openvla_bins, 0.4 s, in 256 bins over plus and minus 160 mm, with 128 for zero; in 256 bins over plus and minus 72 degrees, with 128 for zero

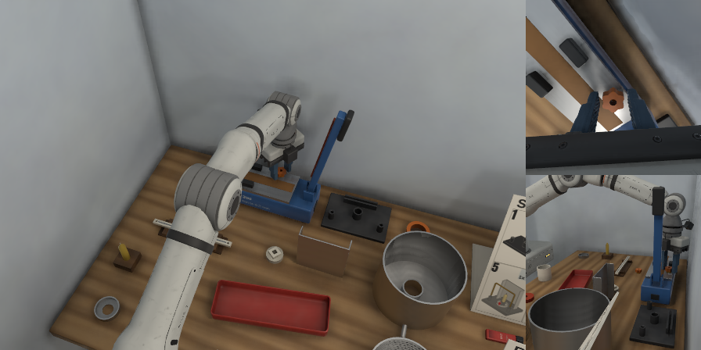R 48 -11 1264, 1 64 77, 80 -47 38, 35. Camera 1062, -1 -64 -77

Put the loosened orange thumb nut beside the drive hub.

128 128 127 128 152 157 81
